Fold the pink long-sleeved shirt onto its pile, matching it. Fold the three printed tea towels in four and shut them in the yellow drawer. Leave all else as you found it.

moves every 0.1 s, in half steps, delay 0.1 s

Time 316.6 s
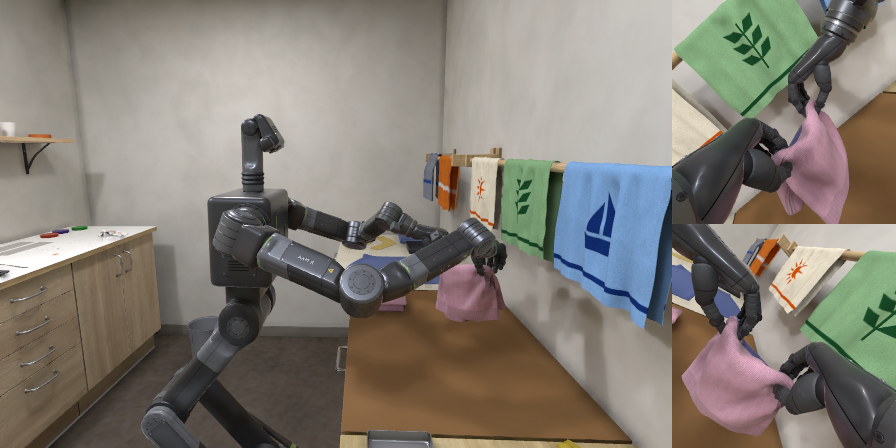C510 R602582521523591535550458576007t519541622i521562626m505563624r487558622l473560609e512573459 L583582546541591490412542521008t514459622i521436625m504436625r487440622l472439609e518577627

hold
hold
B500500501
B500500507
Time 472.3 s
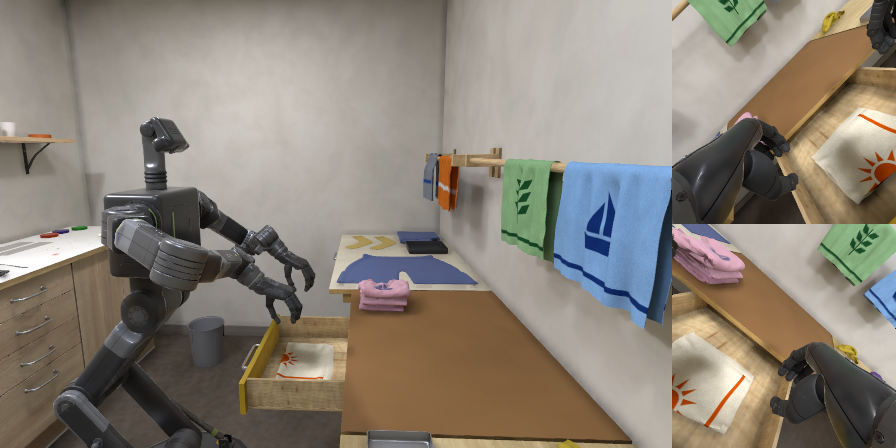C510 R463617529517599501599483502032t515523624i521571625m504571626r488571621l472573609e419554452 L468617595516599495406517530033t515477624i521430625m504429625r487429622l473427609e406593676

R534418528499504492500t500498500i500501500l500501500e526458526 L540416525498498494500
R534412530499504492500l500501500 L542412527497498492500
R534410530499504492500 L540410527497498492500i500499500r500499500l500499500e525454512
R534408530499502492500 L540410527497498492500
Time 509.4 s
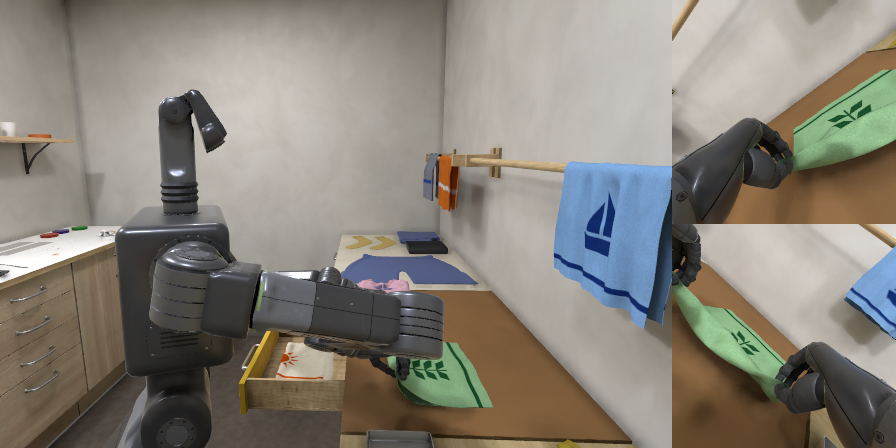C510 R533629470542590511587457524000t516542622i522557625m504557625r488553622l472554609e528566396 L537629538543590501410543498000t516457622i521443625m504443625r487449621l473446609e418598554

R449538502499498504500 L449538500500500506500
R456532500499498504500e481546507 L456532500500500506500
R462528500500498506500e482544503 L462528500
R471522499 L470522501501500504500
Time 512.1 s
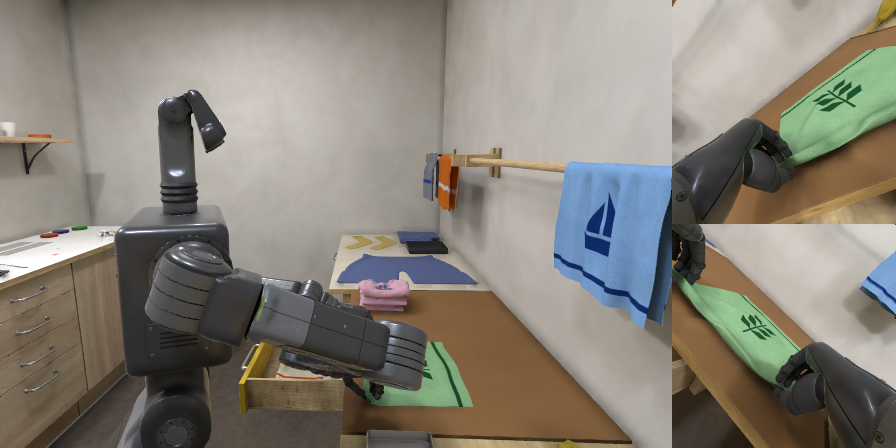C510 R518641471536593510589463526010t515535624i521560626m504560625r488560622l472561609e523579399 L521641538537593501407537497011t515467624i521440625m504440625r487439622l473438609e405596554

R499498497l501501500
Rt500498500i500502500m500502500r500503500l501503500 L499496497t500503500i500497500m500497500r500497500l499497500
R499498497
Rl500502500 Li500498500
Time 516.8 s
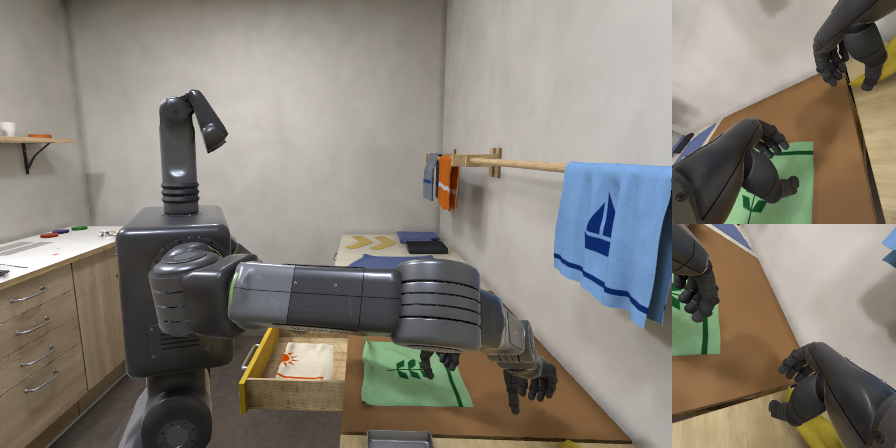C510 R592622434510599510568486572042t515519624i521575626m504575626r487576622l472578609e527542358 L558622463512599506411514456042t515481624i521425625m504425625r487424622l473422609e474601501

hold
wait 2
R495498503 L496498505
hold
hold
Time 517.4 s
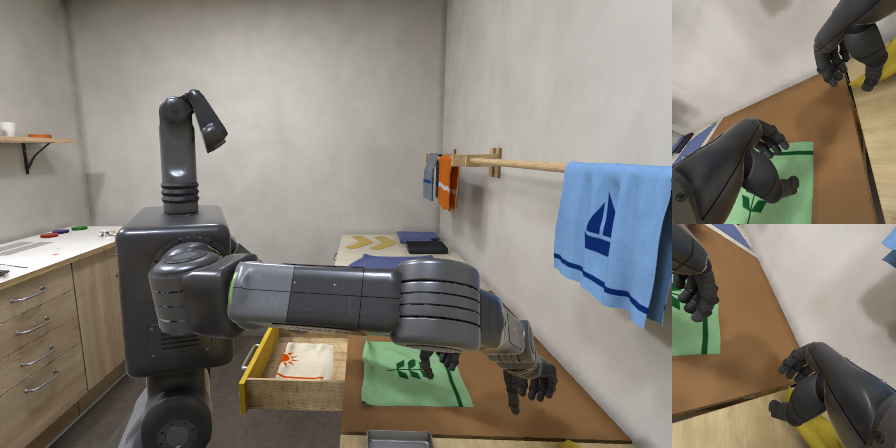C510 R591622434510599510569486571042t515519624i521575626m504575626r487576622l472578609e527542358 L558622463512599506411514456042t515481624i521425625m504425625r487424622l473422609e474601501

hold
B500500501
B499498507
B498493518
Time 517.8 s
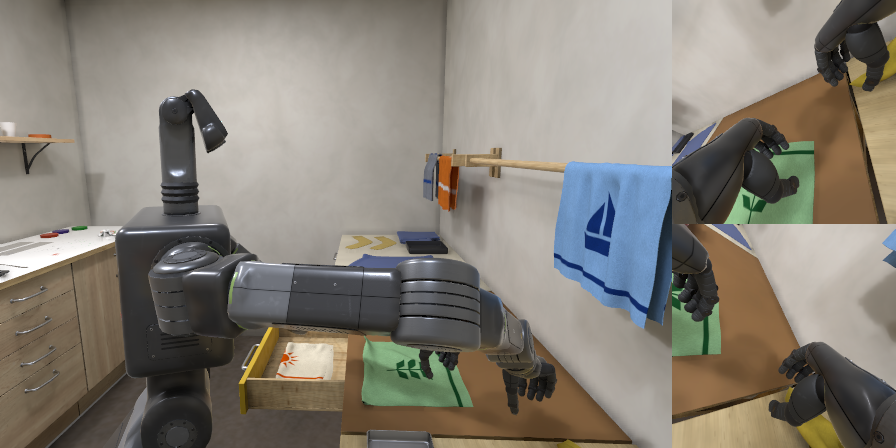C510 R591622434510599510568486572042t515519624i521575626m504575626r487576622l472578609e527542358 L558622464512599506411514456042t515481624i521425625m504425625r487424622l473422609e474601501

B496488531
B495484543
B494479555
B493476564
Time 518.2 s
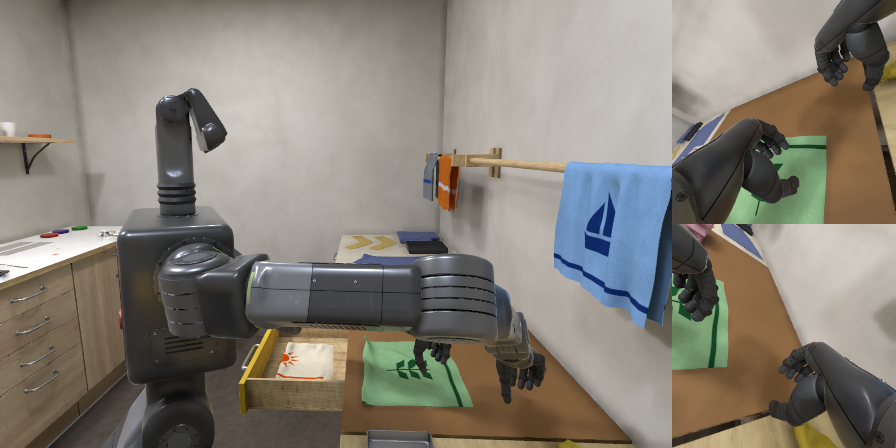C510 R591622445509599511561486578042t515519624i521575626m504575626r487576622l472578609e533542362 L555622471512599507416514448042t515481624i521425625m504425625r487424622l473422609e468601500

B492473573
R497498501 B492472576
B492470579
B492470579
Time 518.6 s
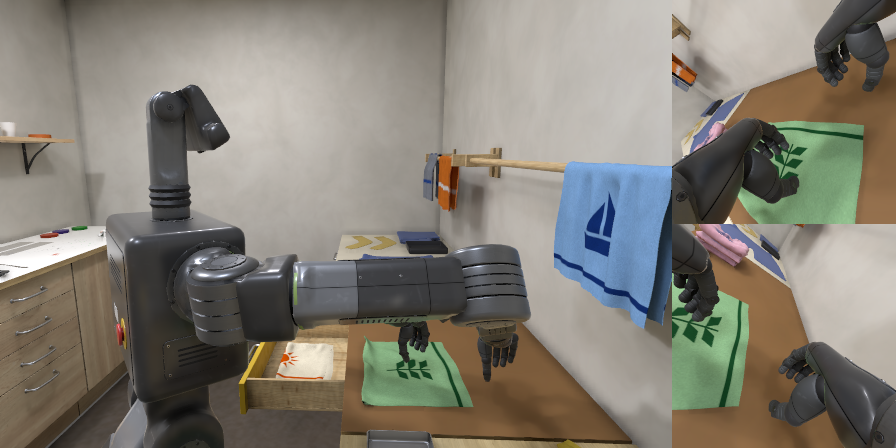C510 R586622467506599513543486589042t515519624i521575626m504575626r487576622l472578609e546542373 L546622485510599509429514431042t515481624i521425625m504425625r487424622l473422609e456601496

B492471578
B493473573
B493475567
B494478558
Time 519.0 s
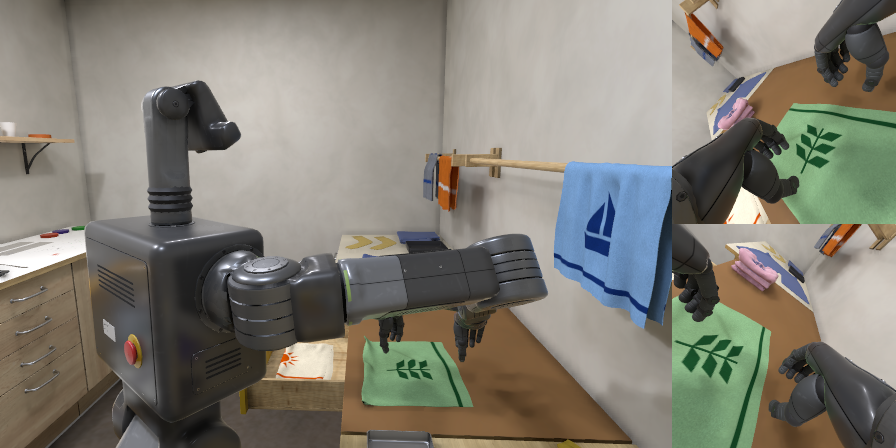C510 R577622489503599514523486596042t515519624i521575626m504575626r487576622l472578609e558542389 L533622497508599511446514417042t515481624i521425625m504425625r487424622l473422609e443601488

B494482547
B496487536
B497492523
hold
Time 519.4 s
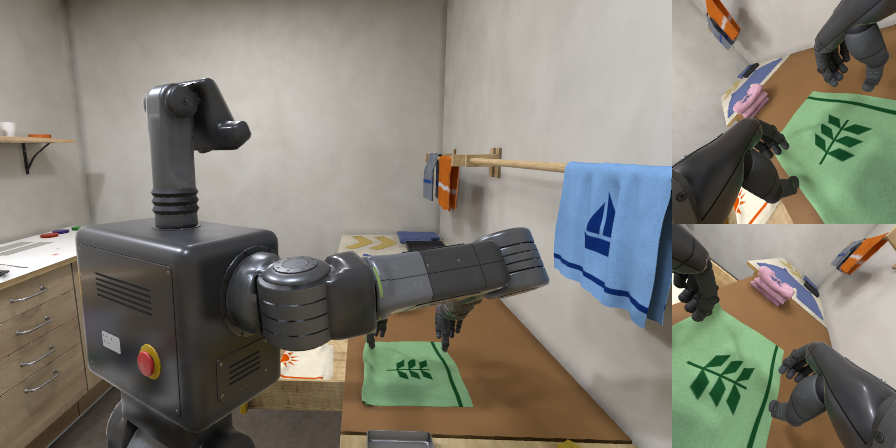C510 R569622501501599514510486599042t515519624i521575626m504575626r487576622l472578609e565542401 L525622503506599512457514411042t515481624i521425625m504425625r487424622l473422609e434601481

hold
L497498499
hold
hold
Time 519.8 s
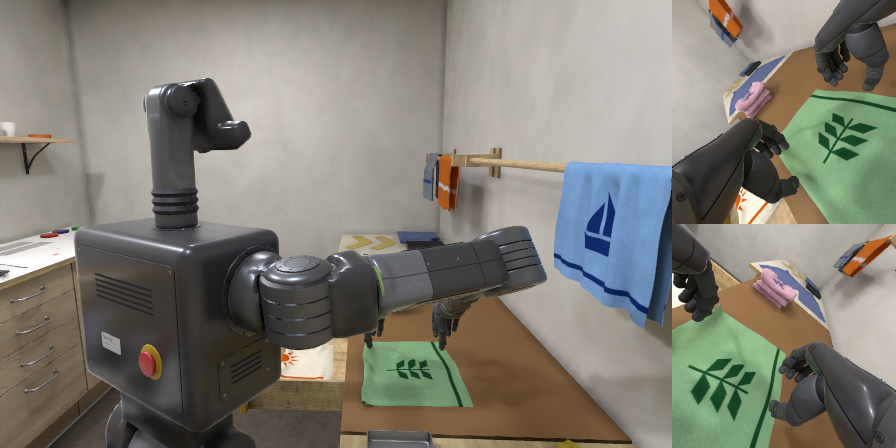C510 R568622501501599514509486599042t515519624i521575626m504575626r487576622l472578609e565542401 L524622504506599512457514411042t515481624i521425625m504425625r487424622l473422609e434601481

hold
hold
hold
R497504502497500499500 L498504501498500501500
R498512504496500501500e498520508 L501512502497498502500e503492508
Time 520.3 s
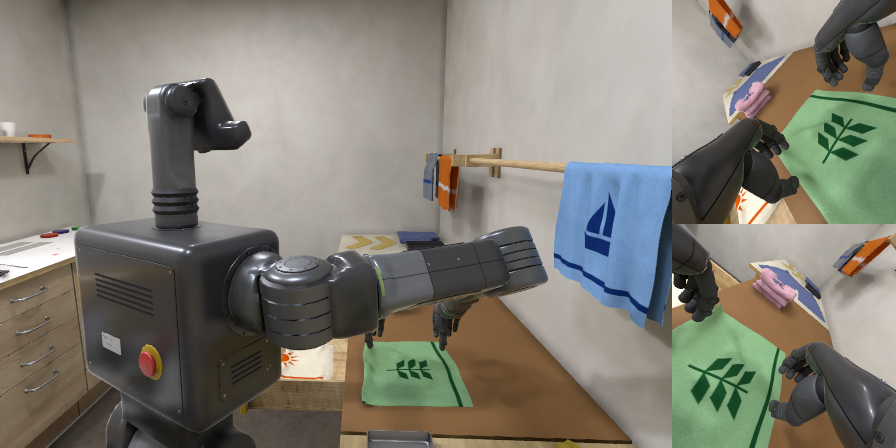C510 R568622501501599514509486599042t515519624i521575626m504575626r487576622l472578609e565542401 L524622503506599512457514411042t515481624i521425625m504425625r487424622l473422609e435601481

R500522507493500500500e498532511 L503524505494498502500e503484515
R503530508493500500500 L504530507492498503500e503480519
R504532509491500501500 L504534507491498504500e503480519
R501534509491500501500 L503534505491498504500e507480517
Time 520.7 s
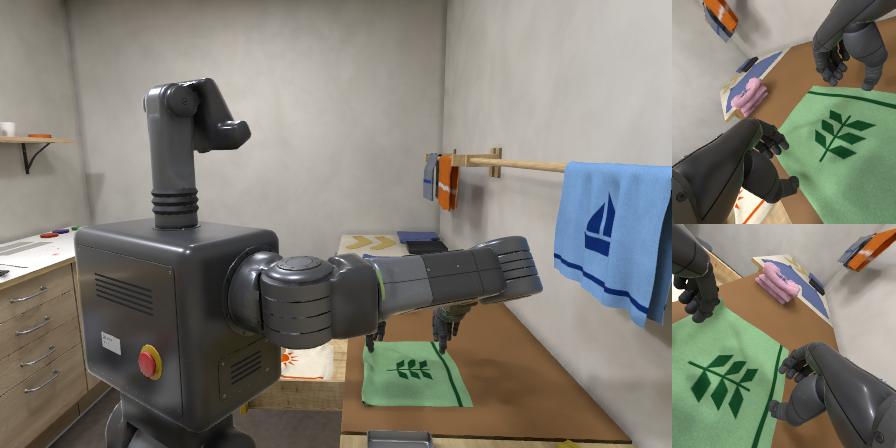C510 R569626502501600510509490599042t515519624i521575626m504575626r487576622l472578609e564546403 L525627504504599509458510410042t515482624i521425625m504425625r487424622l473422609e435599483

R500534507490500499500 L502534503491496504500e506480516
R499534506490500499500 L499534503491498504500e507486507
R498534504491500501500 L498534501492498503500e504490507
R498534501 L498534501e503490508
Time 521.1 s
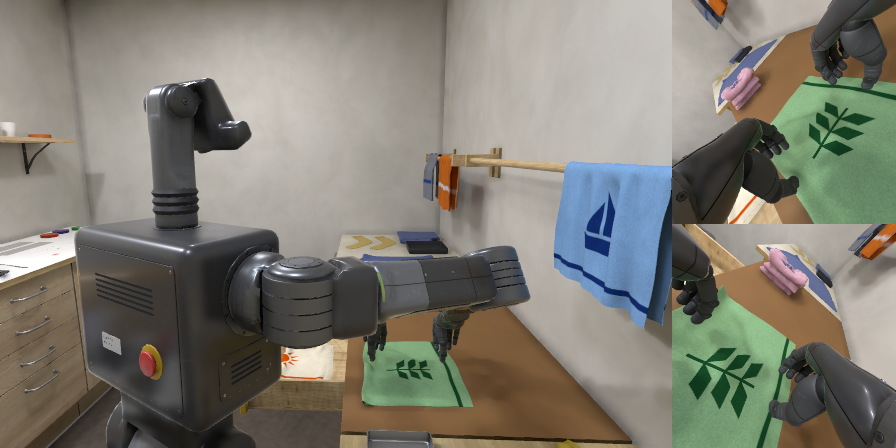C510 R569634503500600503509497600042t515519624i521575626m504575626r487576622l472578609e562551408 L526634505501600503459503409042t515482624i521425625m504425625r487424622l473422609e436596486

R497534499497500499500 L498534501e502496503
R499532498 L498532501e502502496
R497526499 L497528499
R497520499 L496520498500500500500
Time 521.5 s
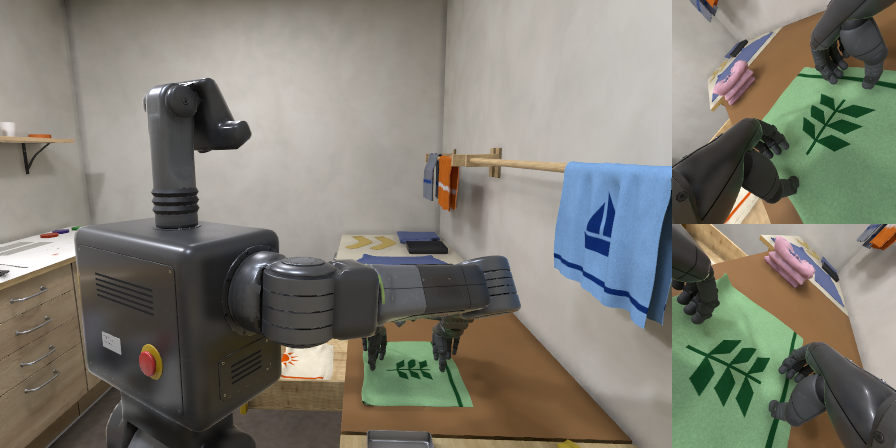C510 R570641503500600500509500600042t515519624i521575626m504575626r487576622l472578609e560556411 L526641505500600501460501408042t515482624i521425625m504425625r487424622l473422609e436595486

R497510499 L496510498
hold
L497504499m501500500
Rt501500500i500501499m500501499 Lt501502501
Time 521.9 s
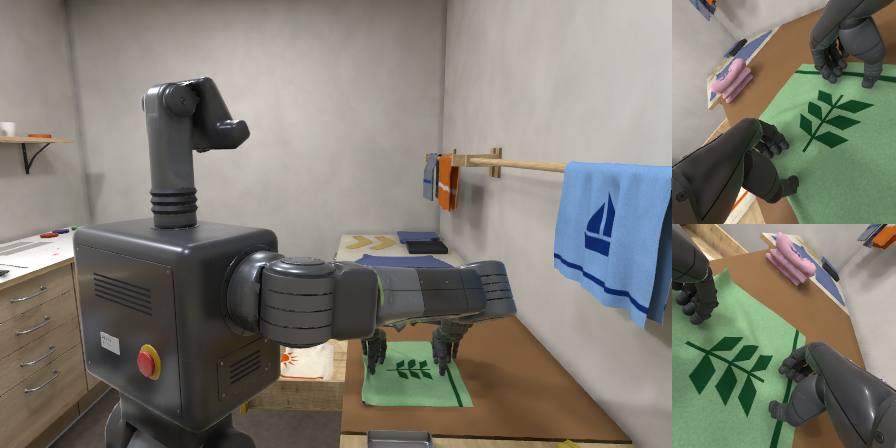C510 R570642504500600501509499600042t514518624i521575626m504575626r487576622l472578609e560557411 L526643505501600501460502408041t515481624i521424625m504424625r487424622l473422609e436596486

hold
Rt501501500 L497504499
hold
Rt501503500r500496499l500496500 Lt501497500i500501500m500501500r500505500l500504500
Rt501511499i500496500m500498500l500495500 Lt501490498i499505499m500503499l500505500
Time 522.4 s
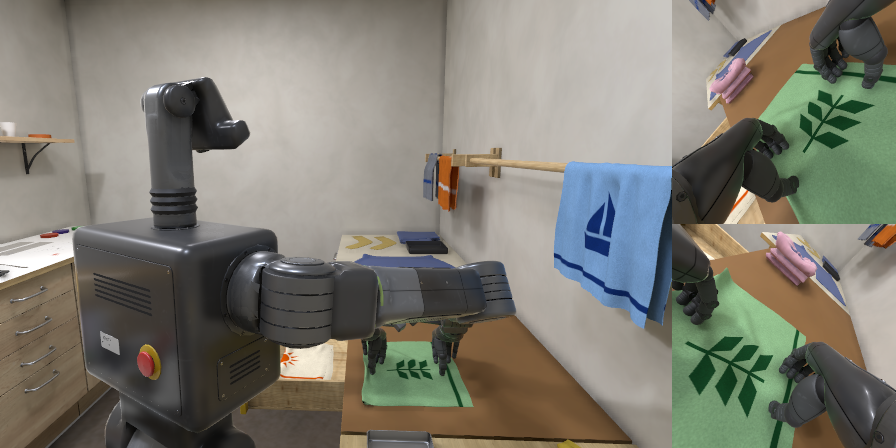C510 R570643504500600500509500600043t514518624i521575625m504576625r487575622l472578609e559558411 L526643505500600501460501408042t514481624i521424625m504424625r487424622l473422609e436596486

Rt502518496i499492499m500496499 Lt502483497i499509499m500505499r500505499
Rt502521496i499490499m500495500r500498500 Lt502483496l499503500
Rt502516496i500491498m500494499r500496500l500497500 Lt502486497i500508499m500505500r500503500l499503500
Ri500492499m500495500r500495500l500496500 Lt500494499m500504500r500504500l500504500
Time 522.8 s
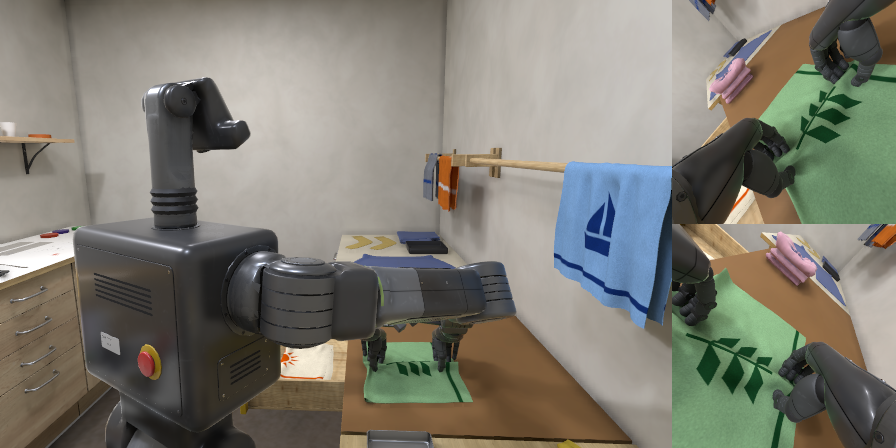C510 R570643504500600501509499600019t516536621i520568624m504571624r487571621l472573609e559558411 L526643505501600501460501408020t516465621i520432624m504429624r487430621l472428609e436596486

Rt500501501i500496500r500495500l500495500 Lt499501501i500503500r500505500l500504500
Rt499495502i500499501m500499501r500496500l500496500 L496502498t499505502r500504500l500504500
Rt499493503r500496500l500496500 Lt499506502i500500501m500501501r500504500l500504500
Ri500500501m500499501 Li500500501
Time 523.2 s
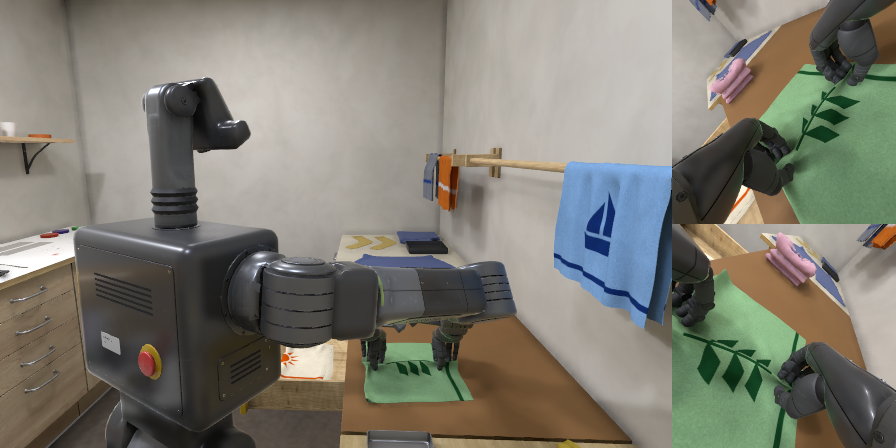C510 R570643504500600501509499600013t516537621i521564624m504567624r487565621l472568609e560558411 L526643505501600502460502408016t516465622i521435624m504432624r487435621l472433609e436596486

Rt499495502i500501501m500500501r500500501l500499500 Lt500505502i500499501m500500501r501500500l500500499
Rt499492502i500504501m500502501r500504500l500504500 Lt500507501i500497500m500499500r500496500l500496500
Rt499490502i500505501r500506500l501506500 Lt500508501i500496500m500498500r500493500l500494500
Ri500505501m500503501r500505500 Lt500508501i500495500l500495500
Rt499490501i500505500 Lt500508502i501496501m499498501
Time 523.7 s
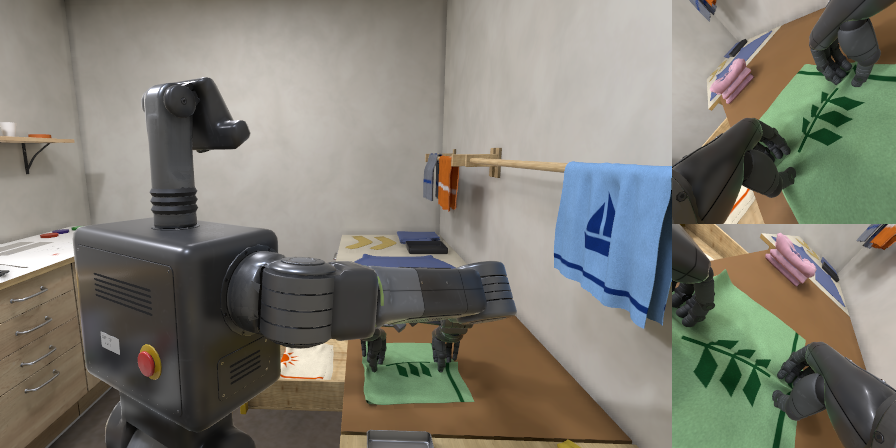C510 R570643504500600501509499600020t516532623i521566625m504567625r487567621l472569610e560558411 L526643505501600502460502408022t515470623i521434625m504432625r487433621l473431609e436596486

R498506497t499491501i500505500m500503500 Lt500508502i501497501
Rt499491501 Lm500498501
Ri501502501 Lt500507501
Rt500493501 Lm500499500
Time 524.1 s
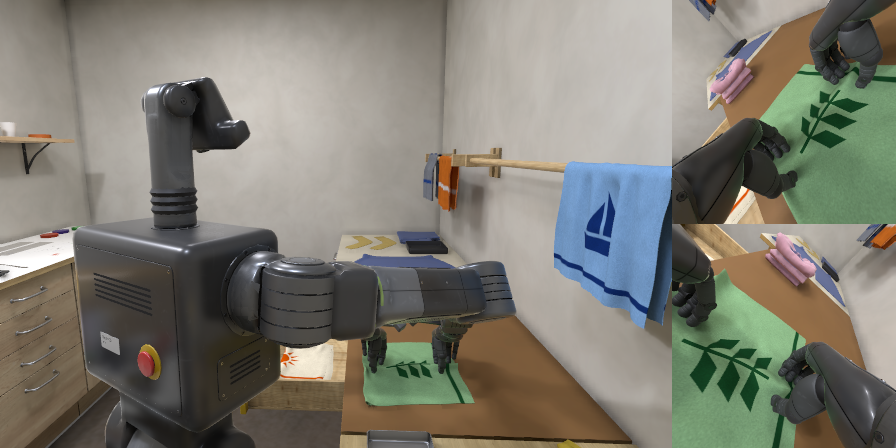C510 R570643504500600501509499600031t515525624i521571625m504570625r487570622l473572609e559558411 L526643505501600501460501408029t515475624i521430626m504430626r487430621l473428609e436596486

Rt500500501i500497500m500497500r500498500l500498500 Lt500499500i500501500m500501500r500505500l500504500
Rt501507499m500498500r500496500l500496500 L496506498t500490498i499505499m500503499r500506500l500506500
Rt501515497i499493498m500496499 Lt501483496i499509498m500505499
Rt502522494i500490497m500495498r500497500l500496500 Lt502480494i499510497m500505498
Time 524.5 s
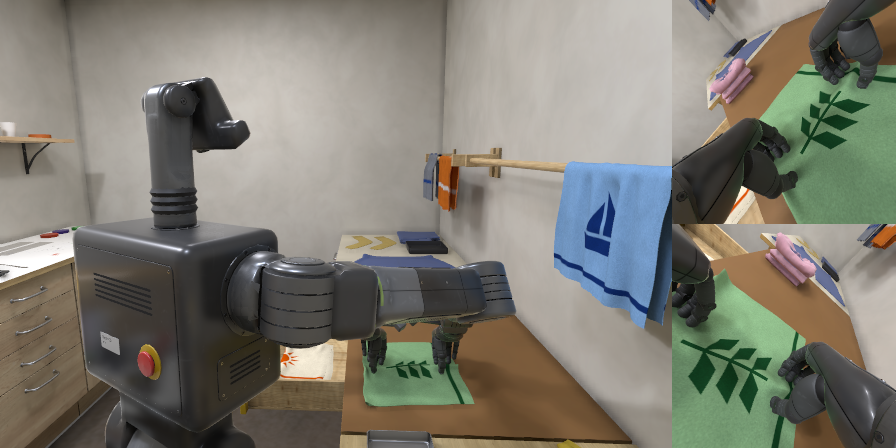C510 R570643504500600501509499600030t515524624i521569625m504569625r487568622l473570610e559558411 L526643505501600501460501408027t515474624i521431625m504431625r487434622l473432609e436596486

Ri500491498r500498500 Li500508498m500505499r500502500l500502500
Ri500493499m500496500r500497500l500497500 Lt501492498i500506499r500502500l500502500
Rr500497500 Lt500498500i500504500m500502500r500502500l500502500
Rm500498500r500497500l500497500 Lt499500501i500502500r500503500l500502500
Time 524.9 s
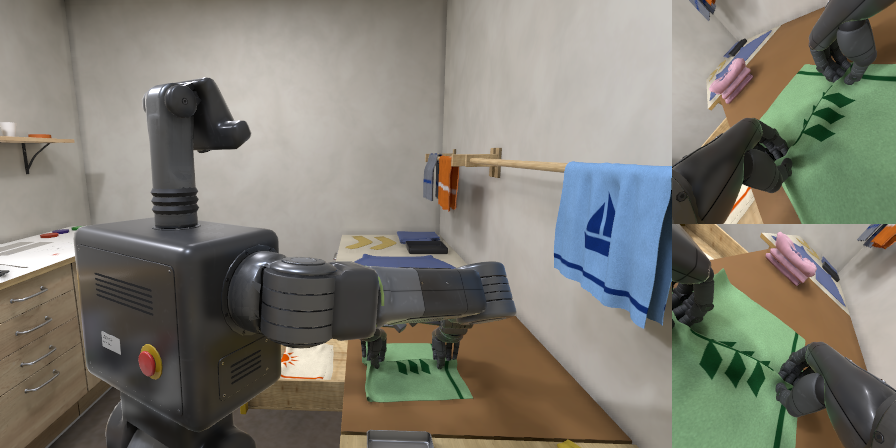C510 R570643504500600501509499600004t516544620i521561623m504564623r487564622l473566610e559558411 L526643505501600501460502408002t517456619i521439623m504437623r487437621l473435609e436596486

Rt500499501i500498500r500497500 Lt499503502m500501501r500503500l500503500
Rt500503500i500496499m500497500l500498500 Li500501500r500503500
Rr500498500l500498500 Lt499503501l500502500
Rt500506498i500494499m500497500 Lt500496499i500504500m500502500r500502500l500502500
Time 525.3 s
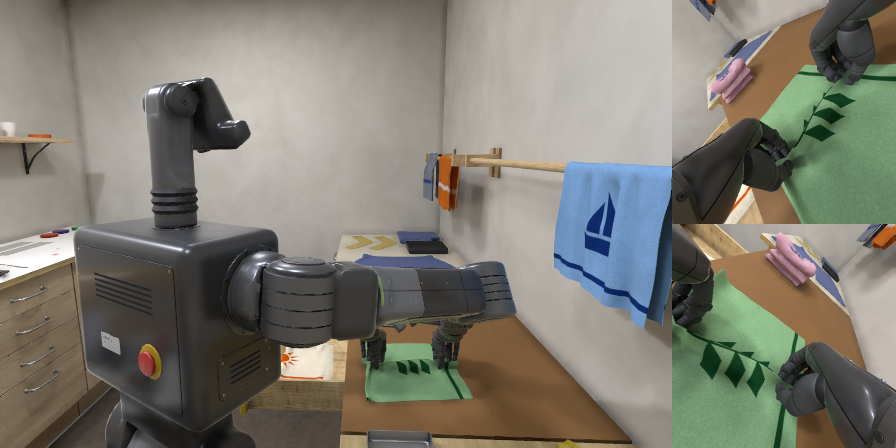C510 R570643504500600501509499600003t516543620i521560624m504562624r487560622l473563610e560558411 L526643505501600502460502408004t516458622i521440624m504438624r487441622l473438609e436596486

Rt501507497m500497499r500498500l500498500 L496504498t501492497i500506499m500503499
Ri499493498m500497499 Lt501490496i500507498m500504499
Rt501508497m500496499r500498500l500498500 Lt501490496i500507498m500504499r500502500l500502500
R497506495
Ri500493498
Rr500499500 Li499508497m500503499
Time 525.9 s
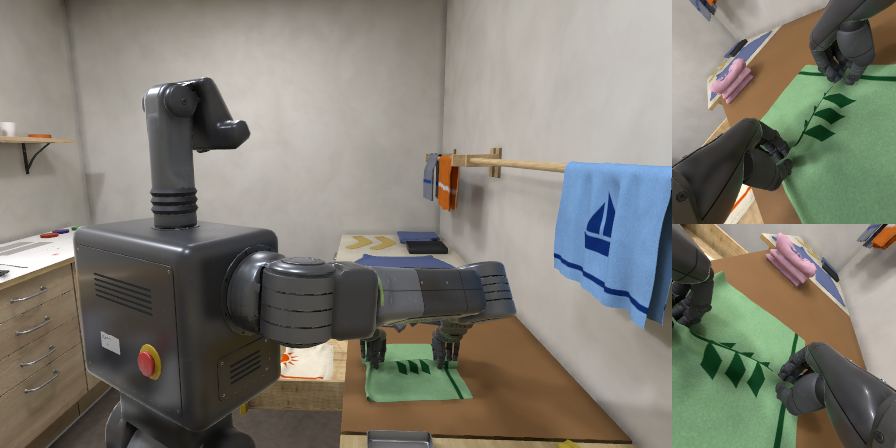C510 R569643504500600501509499600001t516544621i520559624m504560624r487557622l472559610e560558411 L526643505501600502460502408000t516457621i521441624m504441624r487443622l473441609e436596486

L496506498498500501500t501490496r500501500l500501500
Rt501509497l500499500
hold
Ri500492498m501496499
Rr500499500
hold
Rt501510496l500499500
Ri499492497r500499500
Rm500496498
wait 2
R498500494 L494500499
R498494494500500500500 L494492499
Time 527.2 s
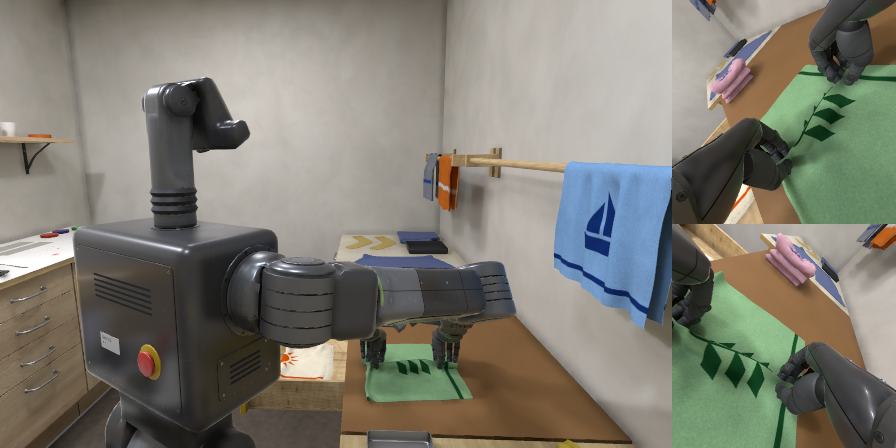C510 R569643504500600502509498600000t516544621i521559624m504559624r487555622l472557609e559558411 L526643505501600501460502408000t516456621i521441624m504442624r487444622l473443609e436596486

R499484496 L494484499502500499500
R498474497504500499500 L497474499503500498500
R499466498i500491497m500496499 L496466498504500499500
R496466498504500499500 L496464498504500499500
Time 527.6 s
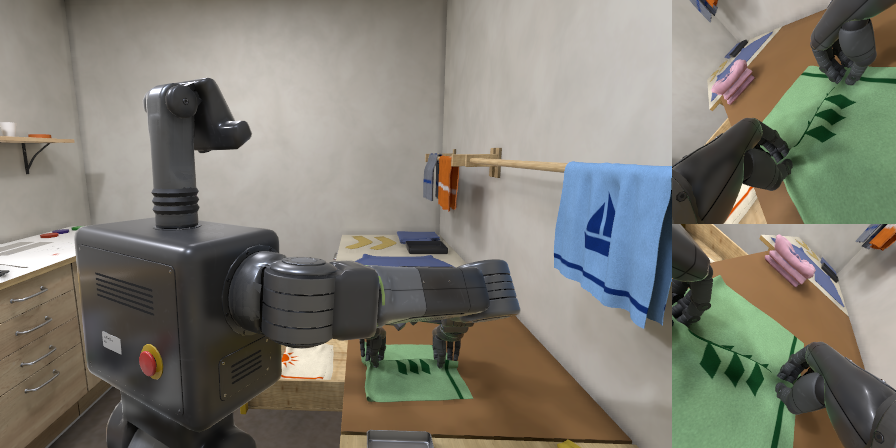C510 R570641504500600502509498600000t516544621i521559624m504559624r487555622l472557609e560556410 L526641505501600502460502409000t516456621i521441624m504442624r487444622l473443609e435596486

R499464498504500499500 L496464498503500498500t501490496
R497464499504500499500 L496466501503500498500
R497466499504502499500m500496498l500499500 L497466499503500498500
R496466498 L497466499504500499500
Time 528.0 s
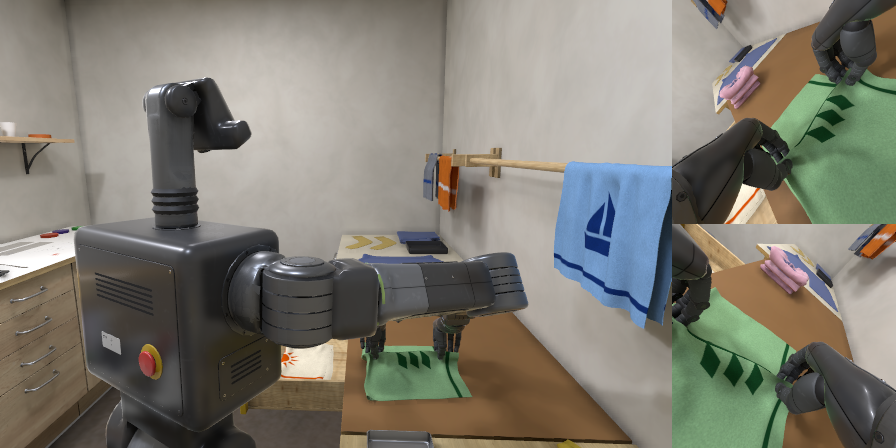C510 R570635503500600505509495599000t516544621i521559625m504558625r487555622l472557609e562553407 L526635505502600505460505409000t516456621i521441624m504442624r487444622l473443609e435594487

R498464497504500499500e506476491 L497466499504500499500
R498466497 L497466499503500498500
R499466498504500499500 L496468498503500498500e502488511
R497468499504500499500 L496468498503500498500
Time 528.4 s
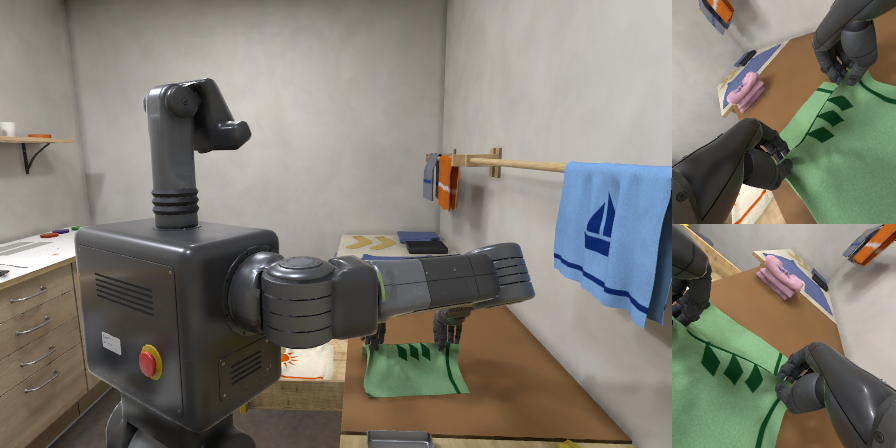C510 R570629503501600508509492599000t516544621i521559625m504558624r487555622l472556609e563548405 L526629505503600507460508409000t516456621i521441624m504442624r487444622l473443609e436593489

R497474499 L497474499504500499500
R497480499502500499500 L497480499
R497486499 L497488499
hold
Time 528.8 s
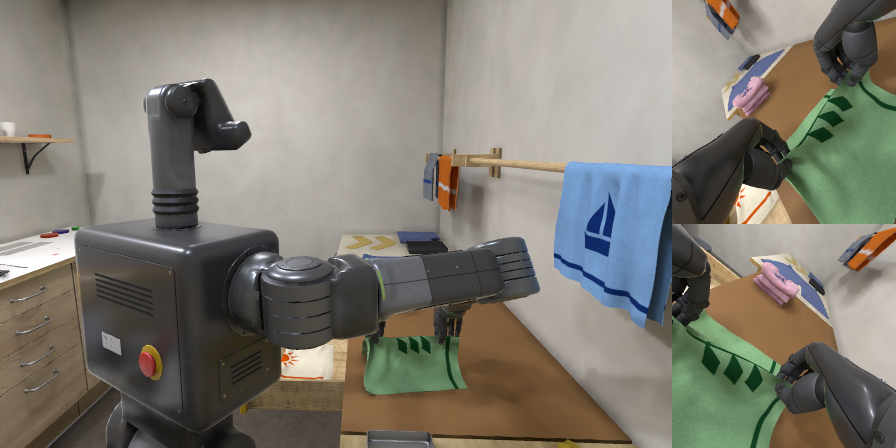C510 R570624503501599510510490599000t516544621i521559625m504558624r487555622l472556609e564546404 L526624505504599510460510409000t516456621i521441624m504442624r487444622l473443609e436591490

hold
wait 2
R498488497503500501500 L497488499502500499500
R496478498504500499500 L496478498503500498500
R496466498506502498500 L494464499505502497500
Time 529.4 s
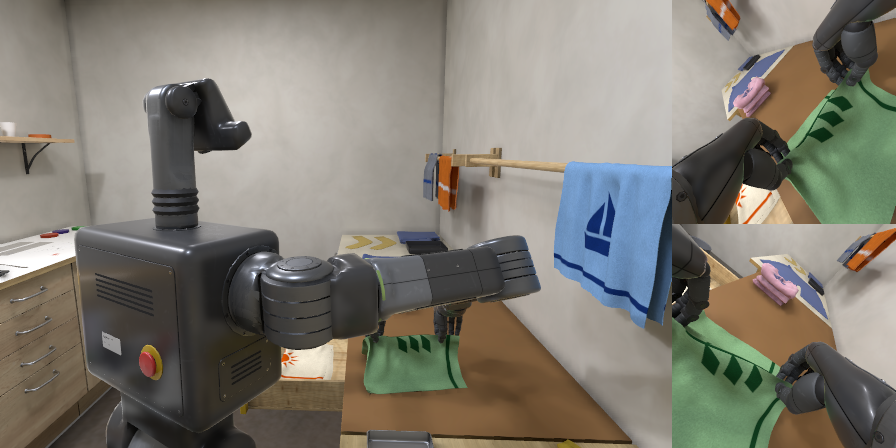C510 R570623503501599510510490599000t516544621i521559625m504558624r487555622l472556609e564545403 L526623505504599510460510409000t516456621i521441624m504442624r487444622l473443609e436591490

R496460498506502498500 L493458500507502496500
R494454499509502499500 L492450503509502496500
R493450500509502499500 L491450504509502496500
R492448498511502498500e504472481 L489450505509504496500
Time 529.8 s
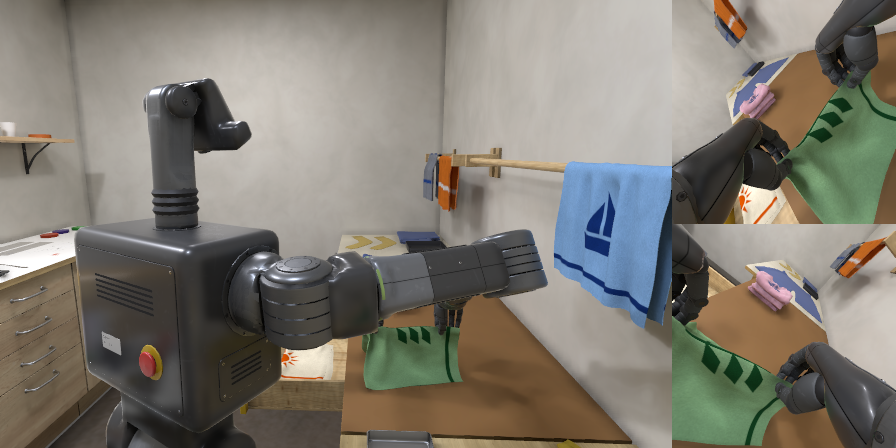C510 R569616503502599515511485598000t516544621i521559625m504558624r487555622l472556609e565542400 L525616505506599514459515410000t516456621i521441624m504442624r487444622l473443609e436589492

R489452498509504499500 L486454507507506496500
R482456498507508500500 L481456511507510496500
R476460499504514499500 L473460518505514497500
R464462500503516498500 L467462527503516498500e458486535
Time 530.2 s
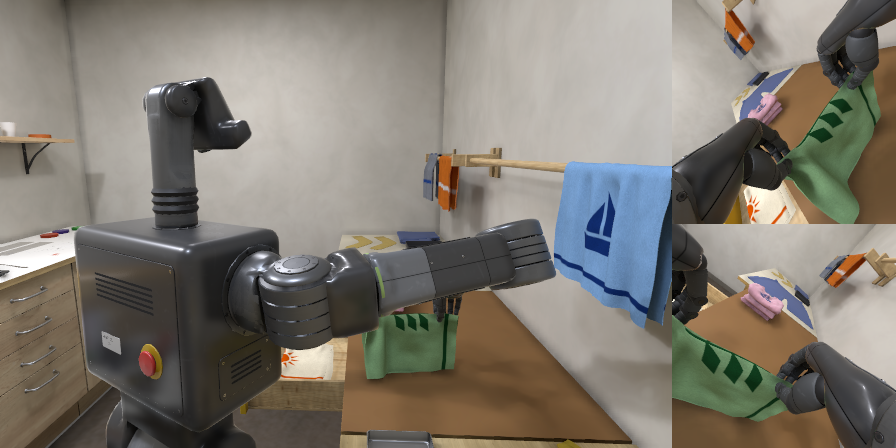C510 R568607504503598521513479597000t517544621i521559625m504558624r487555622l472556609e566537397 L524607507510598519456521413000t516456621i521441624m504442624r487444622l473443609e433587495

R456462503503516498500 L462466533503516498500e451484538
R449464503504516499500 L457468536503518498500
R445468503504518499500 L455472537503518498500
R443476502504518499500 L455476537502518499500
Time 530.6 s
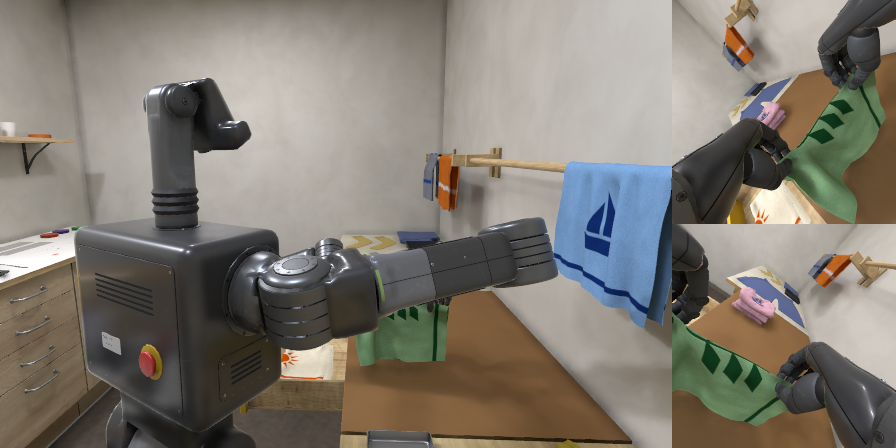C510 R561601504506597523523477594000t516544621i521559625m504558624r487555622l472556609e566536396 L517601512513597520447524418000t516456621i521441624m504442624r487444622l473443609e424584502

R445480503503518498500 L458480538502518499500
R447484504502518499500 L460482537502520499500
R447484504500518500500e490494531 L461484538502522499500
R447486504500518500500e487488535 L460486537500522500500
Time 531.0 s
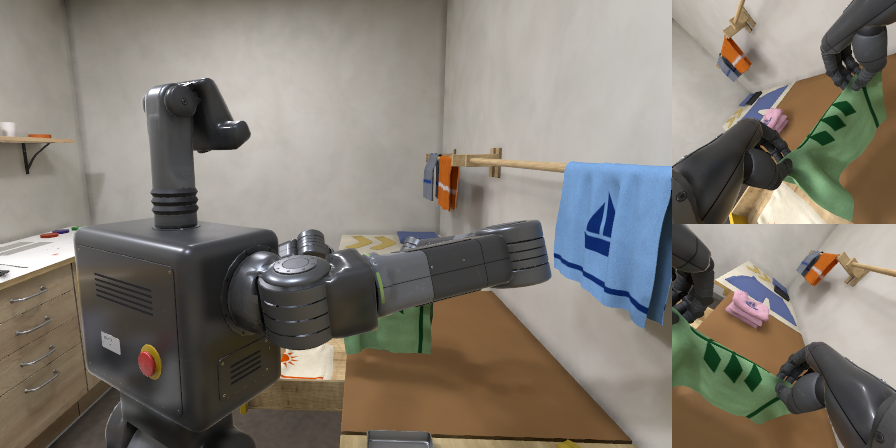C510 R551597505509597524534474590000t516544621i521559625m504558624r487555622l472556609e565537399 L510597520516597520438526426000t516456621i521441624m504442624r487444622l473443609e413583506

R447488504500518500500 L461488538500520500500
R450492505499516498500 L463490534499520498500
R456494503499514498500t501510496 L468492531499518498500
R463496503499512498500 L473494525500514500500
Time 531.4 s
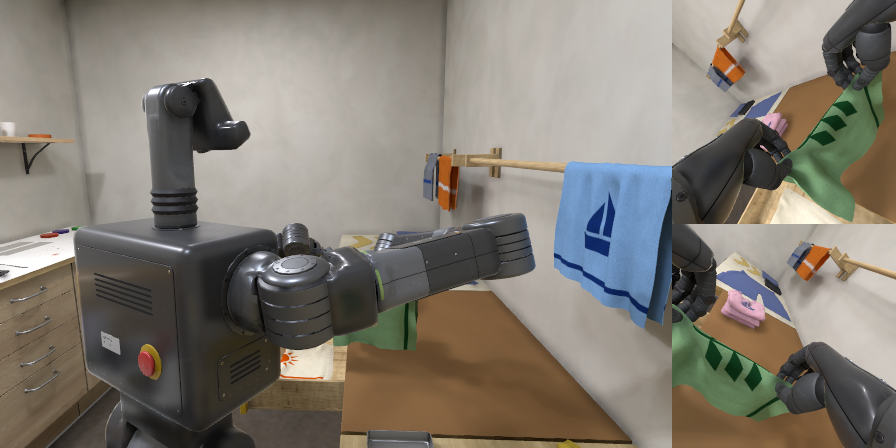C510 R542595506512597523545474586000t516544621i521559625m504558624r487555622l472556609e563536405 L503595527519597517428526435000t516456621i521441624m504442624r487444622l473443609e402581509

R473498499500508500500 L479496519500510500500
R484498498500506500500
hold
L499496498
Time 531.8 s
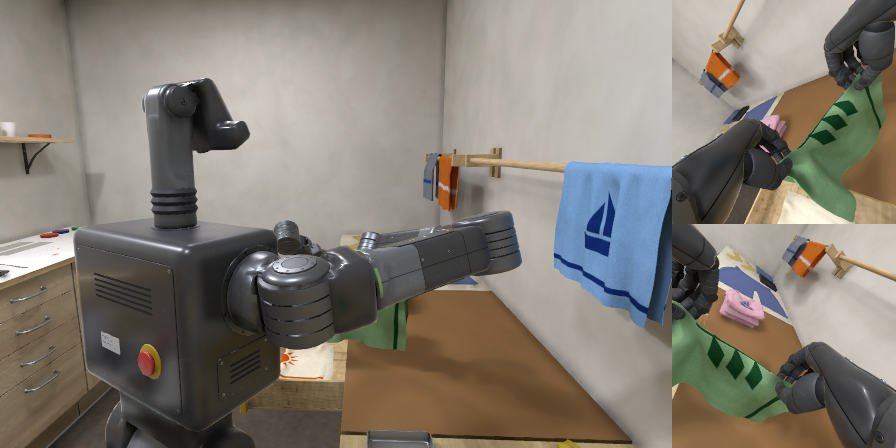C510 R536595506514597522550474583000t516544621i521559625m504558624r487555622l472556609e560536410 L499595531520597516424526441000t516456621i521441624m504442624r487444622l473443609e395580510

hold
hold
hold
hold
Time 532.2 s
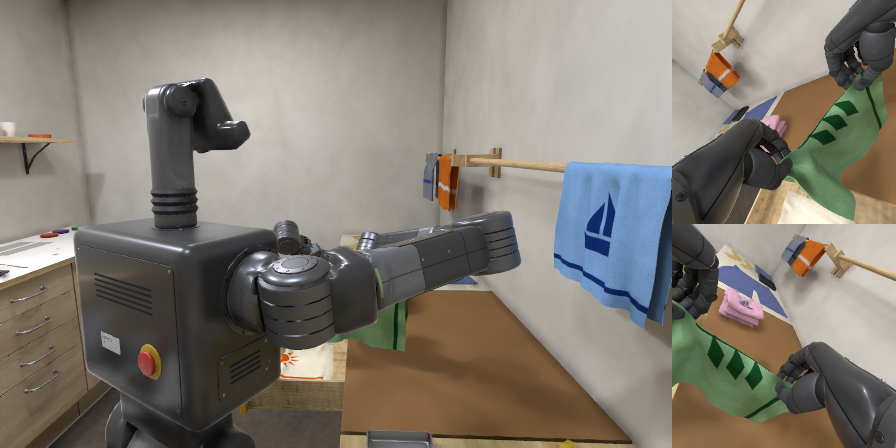C510 R536595506514597522550474583000t516544621i521559625m504558624r487555622l472556609e560536411 L499595531520597516424526441000t516456621i521441624m504442624r487444622l473443609e395580510

B500501499
B499506495
B497515487
B494526478
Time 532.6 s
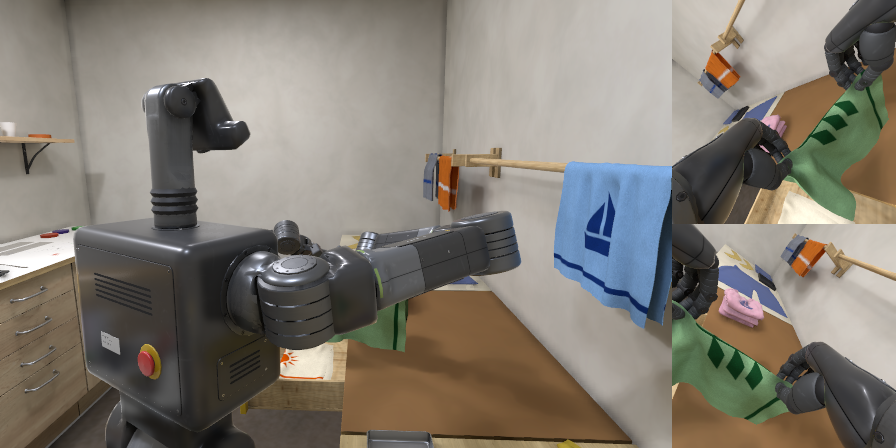C510 R536595506514597522550474582000t516544621i521559625m504558624r487555622l472556609e560536410 L499594531520597516423526441000t516456621i521441624m504442624r487444622l473443609e395580511

B492535471
B491544464
B490551457
B489557452
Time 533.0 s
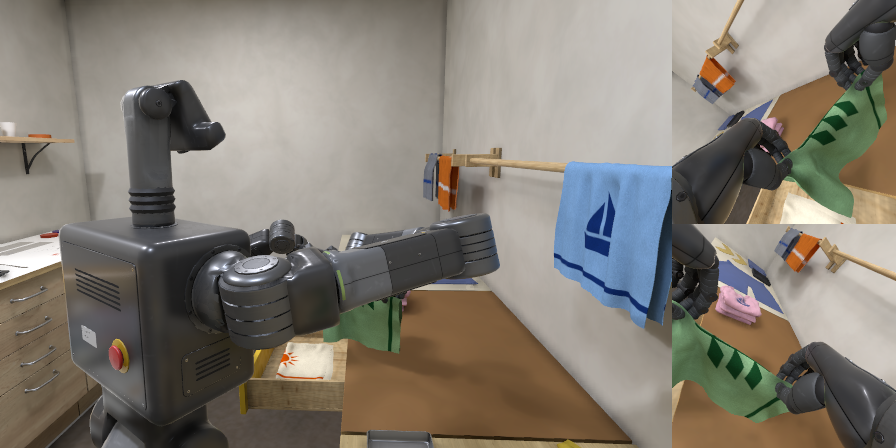C510 R531594503515597521557474578000t516544621i521559625m504558624r487555622l472556609e547536406 L496594531522597514419526447000t516456621i521441624m504442624r487444622l473443609e391580519

B488562448
B488565445
B488568443
B488568443
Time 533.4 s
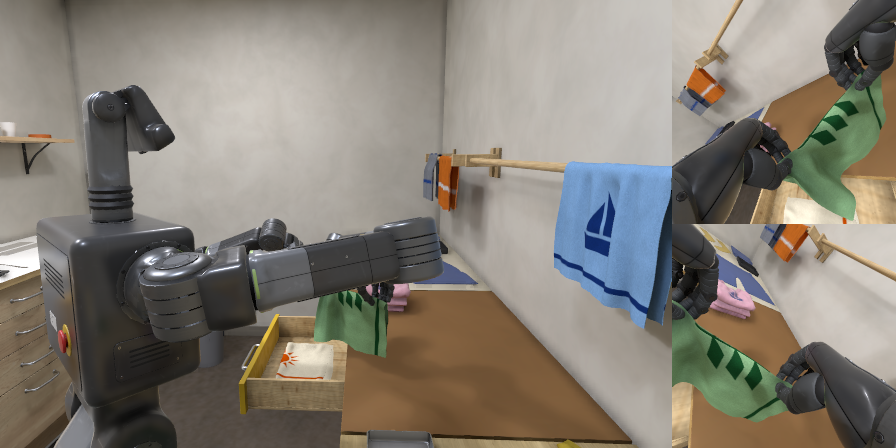C510 R522595499518597518568474569000t516544621i521559625m504558624r487555622l472556609e523536400 L492594531523597511412526460000t516456621i521441624m504442624r487444622l473443609e386580535

B488566445
B488564447
B489560450
B490553455
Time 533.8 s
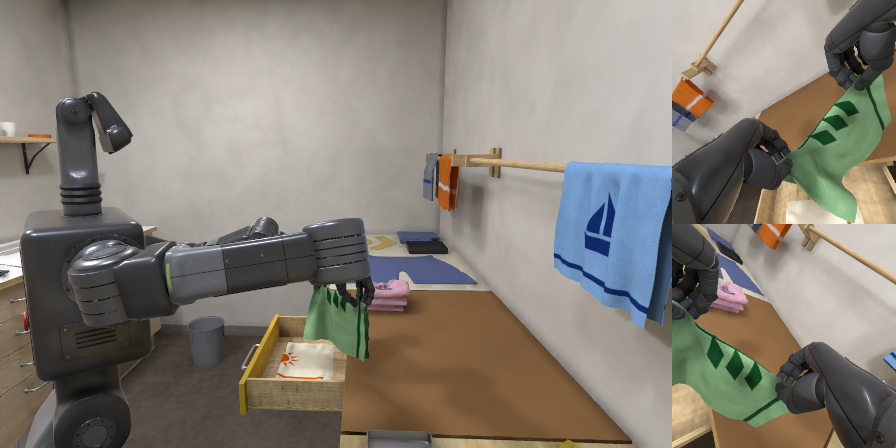C510 R511595497521597515578474557000t516544621i521559625m504558624r487555622l472556609e497536399 L486595533525597507407526474000t516456621i521441624m504442624r487444622l473443609e383580554

B491546460
B492538468
B494530475
B496520484
